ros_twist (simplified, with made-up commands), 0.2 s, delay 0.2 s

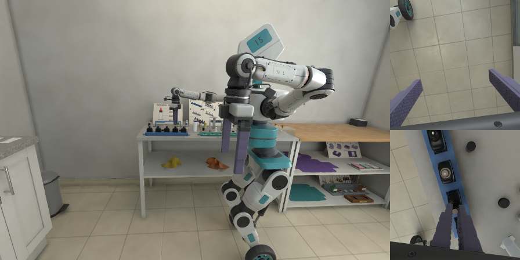R 557 -378 102, -1 0 -100, -40 -92 0, 11. L 386 600 244, 0 0 -100, 0 100 0, 128. Base. Camera 549 1080 469, -10 -96 -28, -99 10 4

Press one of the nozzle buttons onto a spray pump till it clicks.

right_twist: {linear: {x: 0.000, y: 0.002, z: -0.025}, angular: {x: 0.00, y: 0.00, z: 0.00}}
right_gripper: {position: 0.000}
left_twist: {linear: {x: 0.000, y: 0.000, z: 0.000}, angular: {x: 0.00, y: 0.00, z: 0.00}}
left_gripper: {position: 0.128}
cmd_vel: {linear: {x: 0.000, y: 0.000}, angular: {z: 0.00}}
